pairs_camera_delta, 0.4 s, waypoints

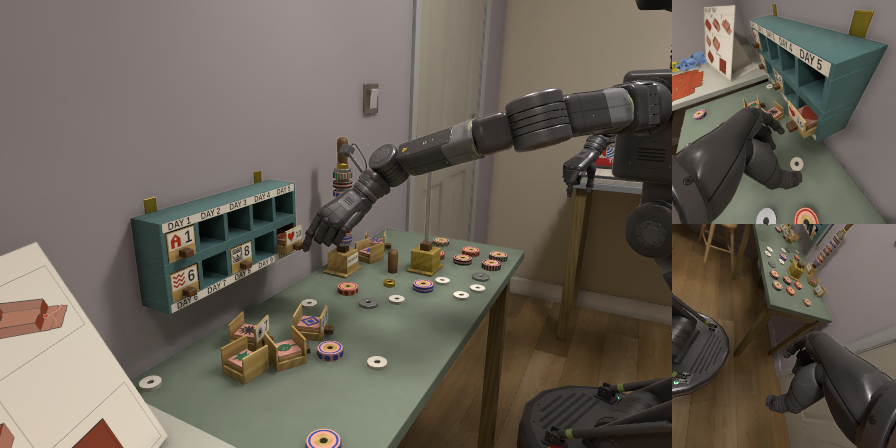R 788 -105 1592, 1 96 29, -92 13 -38, 45, tips 15 6 124, 15 88 125, 6 44 74, -10 40 66, -21 39 59. L -35 38 1068, -37 75 54, 63 -23 74, 45, tips 15 -6 125, 15 -87 126, 7 -43 74, -10 -40 66, -22 -39 59. Base. Camera 499, -1 -96 -29

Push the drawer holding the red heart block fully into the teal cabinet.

R: position x=+0 y=+0 z=+0 grip=+1 thumb thumb_x=+0 thumb_y=+0 thumb_z=+0 index index_x=+0 index_y=+0 index_z=+0 middle middle_x=+0 middle_y=+0 middle_z=+0 ring ring_x=+0 ring_y=+0 ring_z=+0 little little_x=+0 little_y=+0 little_z=+0 | L: position x=-25 y=-4 z=+16 rotation rx=+0.0 ry=+0.4 rz=-0.4 grip=+1 thumb thumb_x=+0 thumb_y=+0 thumb_z=+0 index index_x=+0 index_y=+0 index_z=+0 middle middle_x=+0 middle_y=-1 middle_z=-1 ring ring_x=+0 ring_y=+0 ring_z=-1 little little_x=+1 little_y=+0 little_z=+0 | base forward=+0 left=+0 turn_left=+0.0
